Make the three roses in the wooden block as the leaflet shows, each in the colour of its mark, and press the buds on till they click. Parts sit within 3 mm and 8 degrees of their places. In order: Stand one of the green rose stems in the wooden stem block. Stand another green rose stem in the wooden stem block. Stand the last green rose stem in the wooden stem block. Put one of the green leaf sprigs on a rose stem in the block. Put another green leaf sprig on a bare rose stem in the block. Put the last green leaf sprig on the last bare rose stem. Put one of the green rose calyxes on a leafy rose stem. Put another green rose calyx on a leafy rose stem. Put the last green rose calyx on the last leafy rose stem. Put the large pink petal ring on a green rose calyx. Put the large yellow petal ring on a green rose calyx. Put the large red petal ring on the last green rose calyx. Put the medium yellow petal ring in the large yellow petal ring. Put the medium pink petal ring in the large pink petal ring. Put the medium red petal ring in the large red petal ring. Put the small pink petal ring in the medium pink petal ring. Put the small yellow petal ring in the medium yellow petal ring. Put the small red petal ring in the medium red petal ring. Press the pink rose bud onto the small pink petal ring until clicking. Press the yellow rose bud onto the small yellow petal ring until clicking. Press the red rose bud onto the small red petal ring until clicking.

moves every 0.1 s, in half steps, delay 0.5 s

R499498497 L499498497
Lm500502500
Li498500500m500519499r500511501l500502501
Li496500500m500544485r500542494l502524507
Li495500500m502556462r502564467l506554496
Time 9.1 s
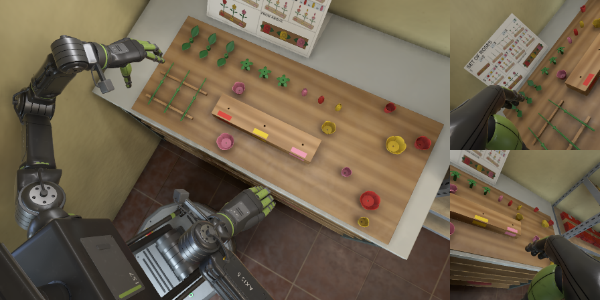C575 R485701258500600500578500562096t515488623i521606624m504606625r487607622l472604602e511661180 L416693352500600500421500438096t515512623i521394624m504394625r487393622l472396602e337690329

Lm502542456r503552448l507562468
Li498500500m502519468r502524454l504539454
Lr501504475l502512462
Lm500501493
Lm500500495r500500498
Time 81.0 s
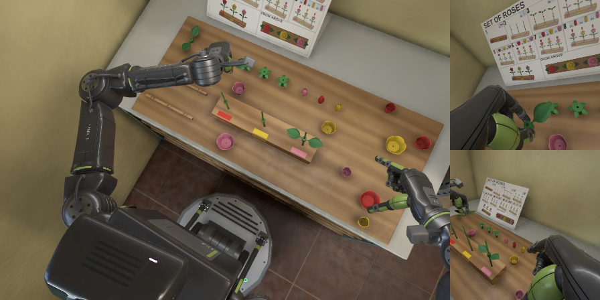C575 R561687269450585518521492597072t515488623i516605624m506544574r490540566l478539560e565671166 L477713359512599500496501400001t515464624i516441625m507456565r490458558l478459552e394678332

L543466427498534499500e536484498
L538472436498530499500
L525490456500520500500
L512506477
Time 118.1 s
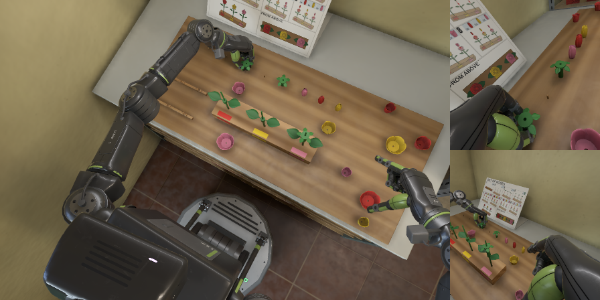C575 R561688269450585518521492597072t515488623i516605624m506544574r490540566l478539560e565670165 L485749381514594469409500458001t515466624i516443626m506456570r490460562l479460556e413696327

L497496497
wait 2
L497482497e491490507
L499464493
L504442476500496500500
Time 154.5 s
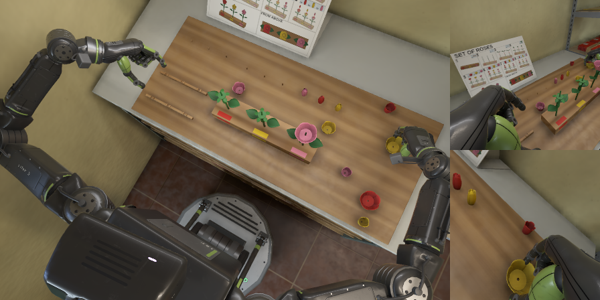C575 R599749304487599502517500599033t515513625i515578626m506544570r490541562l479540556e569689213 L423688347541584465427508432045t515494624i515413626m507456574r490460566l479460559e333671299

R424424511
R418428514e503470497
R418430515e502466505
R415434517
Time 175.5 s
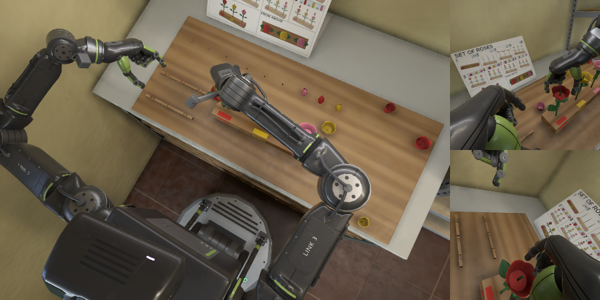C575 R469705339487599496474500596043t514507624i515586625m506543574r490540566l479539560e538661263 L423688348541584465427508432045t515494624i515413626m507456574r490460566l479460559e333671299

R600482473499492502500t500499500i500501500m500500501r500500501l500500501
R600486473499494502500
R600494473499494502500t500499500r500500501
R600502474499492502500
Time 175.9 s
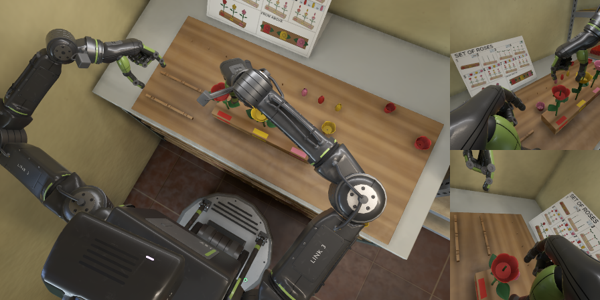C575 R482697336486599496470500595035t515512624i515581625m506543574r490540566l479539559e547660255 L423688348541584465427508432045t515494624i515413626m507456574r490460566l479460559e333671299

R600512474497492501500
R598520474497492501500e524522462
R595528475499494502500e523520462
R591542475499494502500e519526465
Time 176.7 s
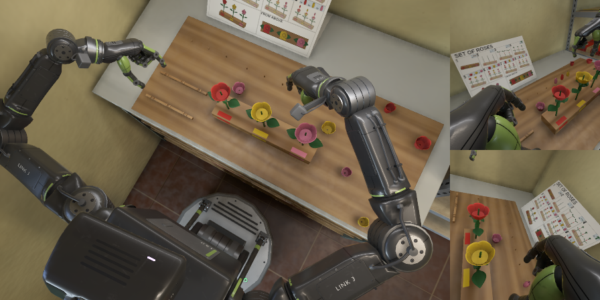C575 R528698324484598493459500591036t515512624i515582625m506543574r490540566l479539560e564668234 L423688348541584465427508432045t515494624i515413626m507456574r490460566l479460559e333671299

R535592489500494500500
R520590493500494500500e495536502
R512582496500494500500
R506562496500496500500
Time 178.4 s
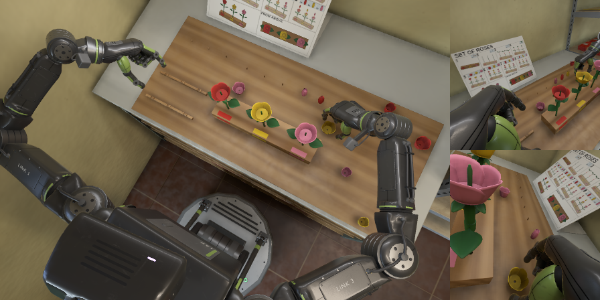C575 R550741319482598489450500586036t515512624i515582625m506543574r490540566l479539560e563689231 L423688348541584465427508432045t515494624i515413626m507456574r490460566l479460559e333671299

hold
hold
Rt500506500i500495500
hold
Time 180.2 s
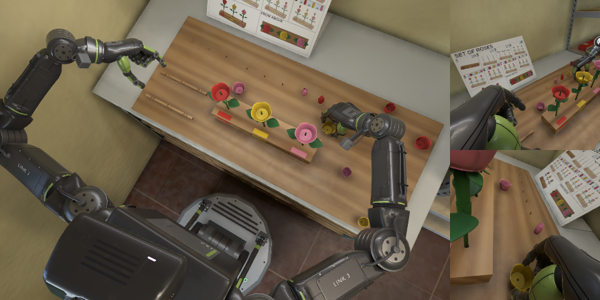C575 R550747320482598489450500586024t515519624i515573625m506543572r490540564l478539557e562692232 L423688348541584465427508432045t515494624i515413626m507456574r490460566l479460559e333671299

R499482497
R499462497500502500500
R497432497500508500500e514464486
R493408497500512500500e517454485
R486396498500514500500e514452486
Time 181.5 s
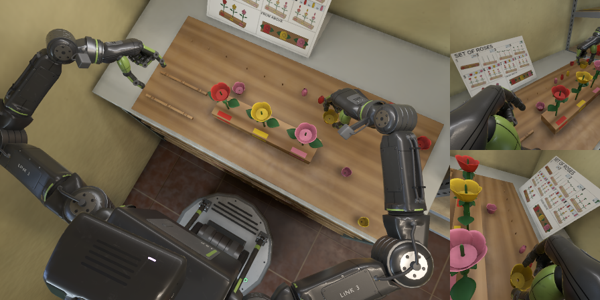C575 R542711321481598493465500594023t515520624i515572625m506544569r490541562l479540556e567674228 L423688348541584465427508432045t515494624i515413626m507456574r490460566l479460559e333671299

R400468506
R403488505
R414508503
R443518502
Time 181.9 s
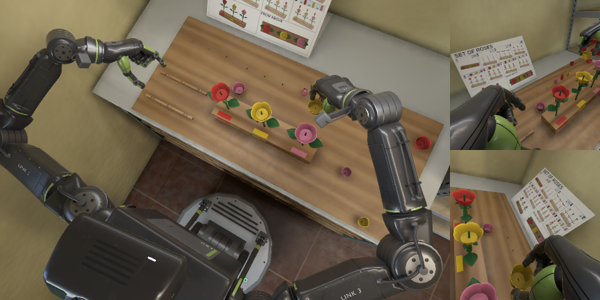C575 R528696322480598494472500596023t515520624i515572625m506544569r490541562l479540556e565665232 L423688348541584465427508432045t515494624i515413626m507456574r490460566l479460559e333672299

R472524499
R493516497
hold
Rt499504500
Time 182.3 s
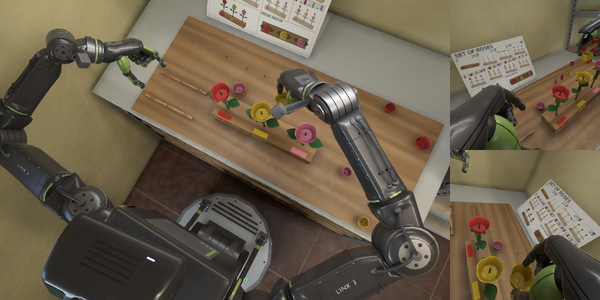C575 R505692324480598494473501596023t515520624i515572625m506544569r490541562l479540556e560661240 L423688348541584465427508432045t515494624i515413626m507456574r490460566l479460559e333671299

hold
hold
R494502493
R489506491
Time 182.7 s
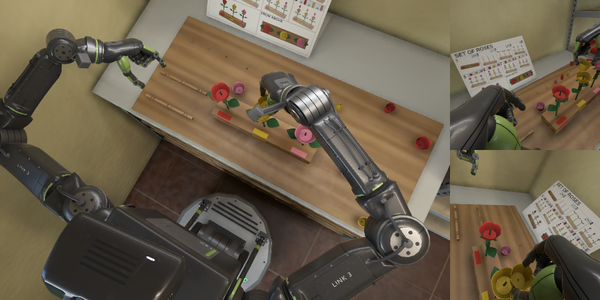C575 R501696324480598494473500596023t515520624i515572625m506544569r490541562l479540556e559662241 L423688348541584465427508432045t515494624i515413626m507456574r490460566l479460559e333671299

R486508488
R484508487
R489508491
R495508496
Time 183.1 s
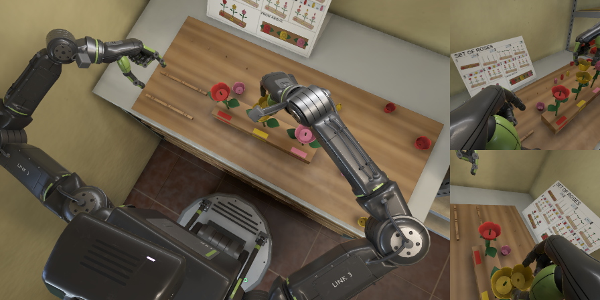C575 R500696324479598494473500596023t514520624i515572625m506544569r490541562l479540556e559662241 L423688348541584465427508432045t515494624i515413626m507456574r490460566l479460559e333671299

R502508496
R502508496
R502510496
R501510498
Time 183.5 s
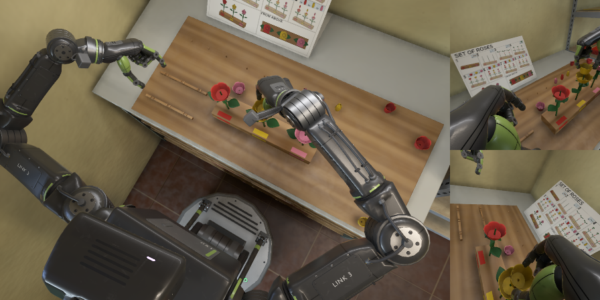C575 R497698322480598494473500596023t514520624i515572625m506544569r490541562l479540556e559663241 L423688348541584465427508432045t515494624i515413626m507456574r490460566l479460559e333671299

R501506498
hold
hold
hold
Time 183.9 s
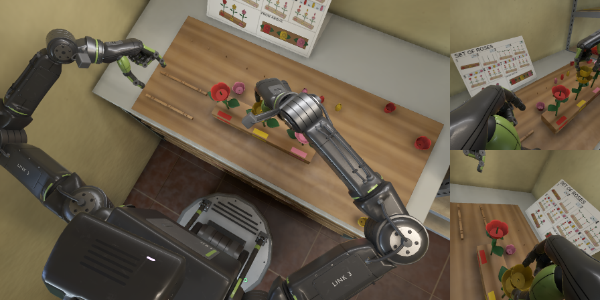C575 R497700322479598494473500596023t514520624i515572625m506544569r490541562l479540556e560664241 L423688348541584465427508432045t515494624i515413626m507456574r490460566l479460559e333671299

R502502496
R503508497
R503512497
R503510497t501503500i501497500
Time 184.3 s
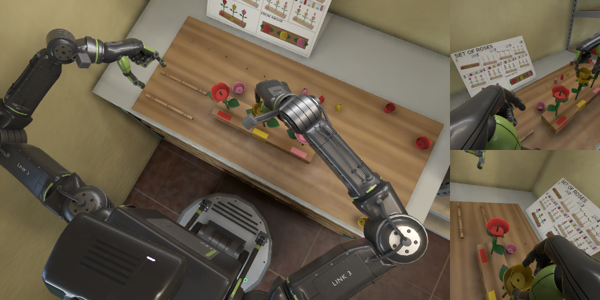C575 R497702322479598494473500596023t514520624i515572625m506544569r490541562l479540556e560665241 L423688348541584465427508432045t515494624i515413626m507456574r490460566l479460559e333671299

Rt500501500i500499500
Rt500499500i500501500
R501498498t500497500i500503500
Rt500496500i500504500
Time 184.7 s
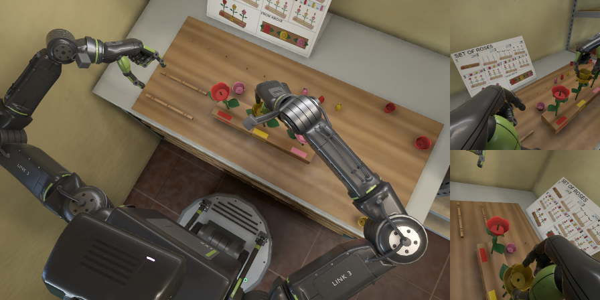C575 R497703322479598494473500596023t514520624i515572625m506544569r490541562l479540556e560666241 L423688348541584465427508432045t515494624i515413626m507456574r490460566l479460559e333671299

hold
Ri500503500m500500502r500500502l500500502
Rm500500503
Rm500500504
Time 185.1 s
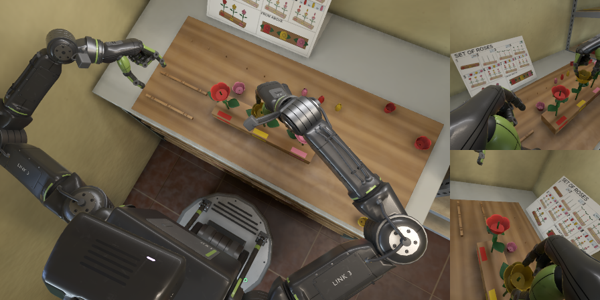C575 R498704322479598494473500596026t514518624i515575625m506544569r490541562l479540556e560666241 L423688348541584465427508432045t515494624i515413626m507456574r490460566l479460559e333671299

Rm500500503r500500502l500500502
hold
Rm500500501r500500502
Rl500499501
R502496496 L503498497t500495500i500504500
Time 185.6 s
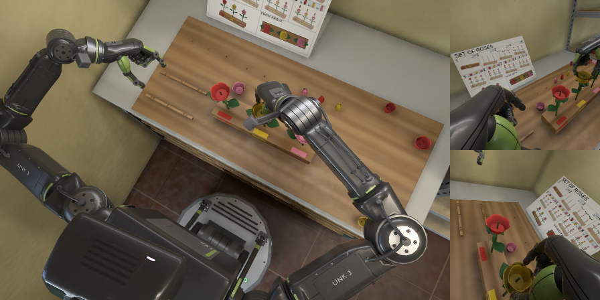C575 R498704322479598494473500596030t514515625i515578625m506543571r490541563l479540557e560666241 L423688348541584465427508432045t515494624i515413626m507456574r490460566l479460559e333671299

R508486492502502501500 L513502501502504501500
R517474485501504503500 L526508504504510502500i500504500
R538468466502510505500 L549516512505518504500
R561468447502514510500 L572526519505526504500t500497500i500503500m500500498r500499498l500500498e561522571
R574472438502514512500e540502410 L585532520507532505500t500499500i500502500m499500500r499500500l500501500
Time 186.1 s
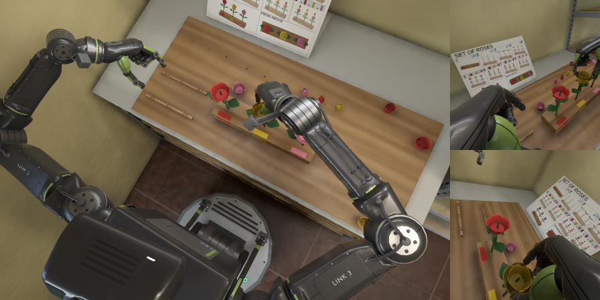C575 R498704322479598494473500596031t514515625i515578625m506543574r490541566l478539559e560666241 L423688348541584465427508432044t515493624i515413626m507456574r490460566l479460559e333671299

R578476433501514513500e535500402 L587536521508532506500t500497500i500503500m500500498r500500499l500500499
R579478431503516514500 L583542519508532506500t501500500i500499500m500500501r500500502l500500501
R579484431502516512500 L580546521507534505500i500499500r500500501
R578482433502516512500 L578550520507534505500t500501500
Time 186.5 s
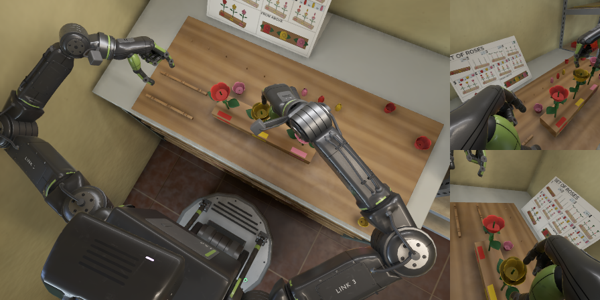C575 R505698316475597497480498598031t514515625i515578625m506543574r490541566l478539560e565666231 L433692351535586462418508443037t515489624i515418626m507456574r490460565l479460559e342675309

R578484433501516513500 L577556519508532506500m500500501
R579486431501516513500 L572560519509532504500
R579488431502516512500 L567564517509534504500
R579486431502516512500 L559572514508534506500
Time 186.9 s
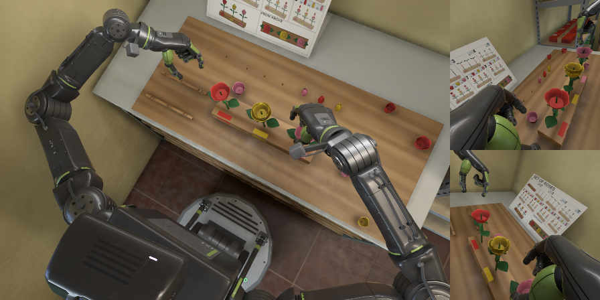C575 R525693300465594504494494600031t514515625i515578625m506543574r490541566l478539560e572667208 L454703357519589460405506469035t516488624i515418626m506456574r490460566l478461559e362681324

R578486433502514512500 L549576512508532506500
R575488434502514512500 L532576507507530505500
R569490438502514512500 L518568503507526503500
R550490454501512509500 L506552500504514502500
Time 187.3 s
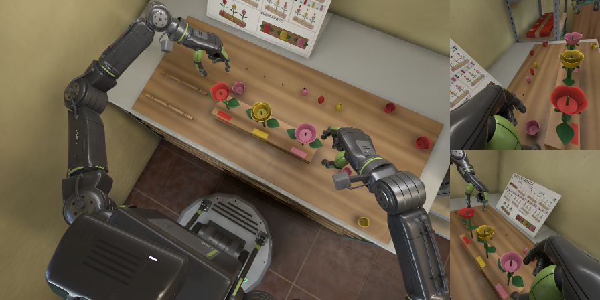C575 R542690285457590510508492599031t514515625i515578625m506543574r490541566l478539560e571670186 L469718361505592462400504495036t515488624i515418626m506456574r490460566l478461559e385686331

R529494471500506504500 L500536500502504501500
R512496488499502502500 L497518503
L497504501
R497498501500500500500 L498498499
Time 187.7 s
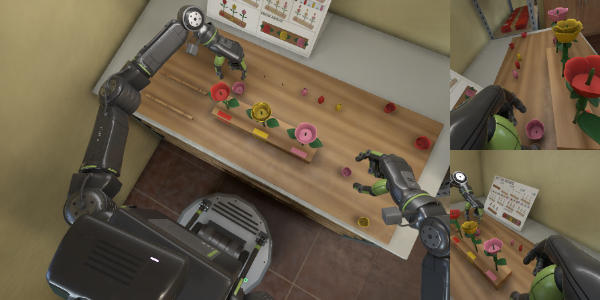C575 R559688271451585517520492598031t514515625i515578625m506543574r490541566l478539560e566671169 L476734363495594466401500516036t515488624i515418626m506456574r490460566l478461559e404690331

R496498498 Le500492500
hold
hold
hold
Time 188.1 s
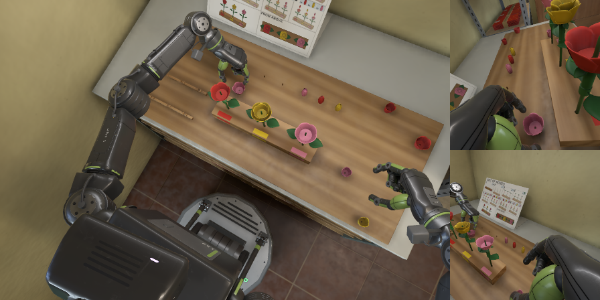C575 R561688269449584518521493597031t514515625i515578625m506543574r490541566l478539560e565671166 L476738363494594466401500517036t515488624i515418626m506456574r490460566l478461559e407691330

hold
R496496500
R495496502
hold
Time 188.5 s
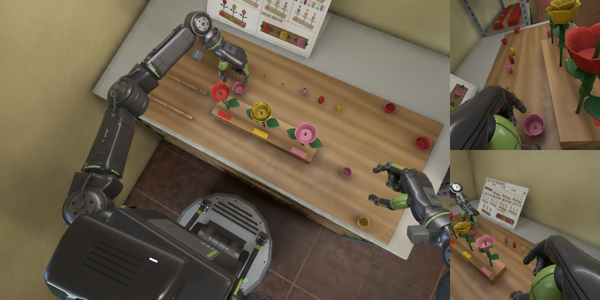C575 R561688269449584518521492597031t514515625i515578625m506543574r490541566l478539560e565670165 L476738363494594467401500517036t515488624i515418626m506456574r490460566l478461559e407690330

R496498500
hold
hold
L505506493
L510516487
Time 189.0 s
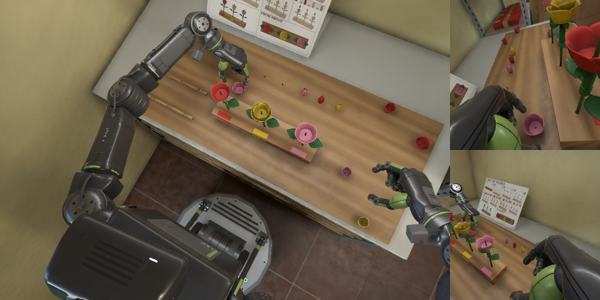C575 R561688269449584518521492597031t514515625i515578625m506543574r490541566l478539560e565670166 L476738363494594467401500517036t515488624i515418626m506456574r490460566l478461559e407690330

L512522486
L510526487
L506526492
L499522497
hold
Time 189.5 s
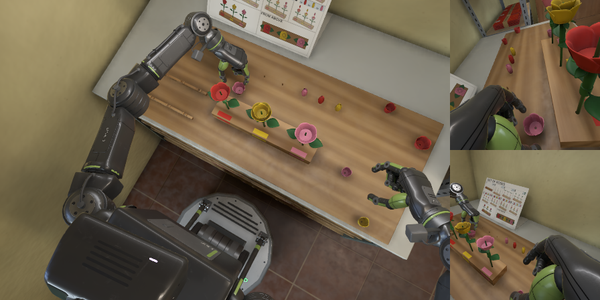C575 R561688269449584518521492597031t514515625i515578625m506543574r490541566l478539560e565670166 L477739362494594467401500517036t515488624i515418626m506456574r490460566l478461559e407692330

L496502498
hold
Lt500495500i500505500
L498498499
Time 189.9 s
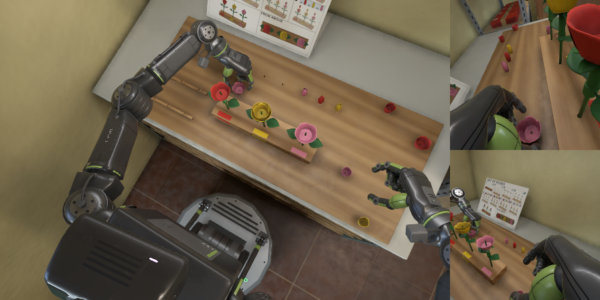C575 R561688269449584518522492597031t514515625i515578625m506543574r490541566l478539560e565670166 L479745360494594467401500517036t515488624i515418626m506456574r490460566l478461559e409694329

Lt500495500i500505500
Lt500496500i500506500
Lt500496500i500506500
Li500506500
Lt500496500i500506500
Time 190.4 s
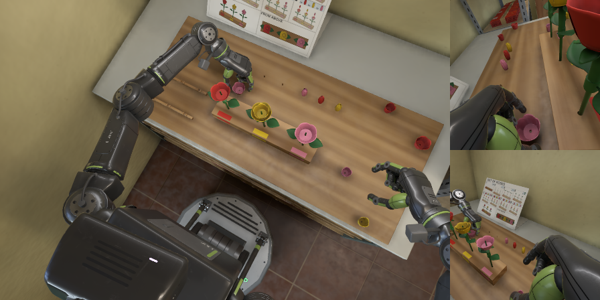C575 R561688269449584518521492597031t514515625i515578625m506543574r490541566l478539560e565670166 L479746360494594467401500517033t515486624i515421626m506456574r490460566l478461559e409695329

Lt500499500i500502500
Lt500497499i500504499m500500498r500500499l501500499
Lm500500497r500500497l501500498
Lt500494499i500506499m500500497
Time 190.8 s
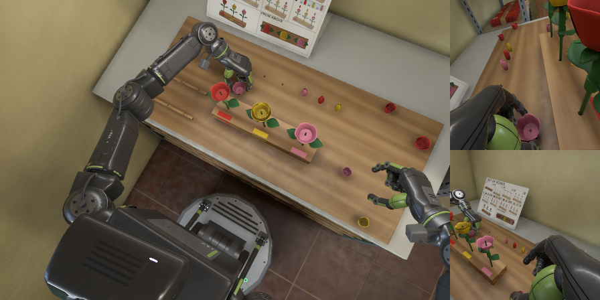C575 R561688269449584518521492597031t514515625i515578625m506543574r490541566l478539560e565670166 L479746360494594467401500517024t515481624i515427626m506456574r490460566l478461559e409695329

Li500505499m500500497l500500498
Lt500495500r500499498
Ll500500499
hold
L498490499
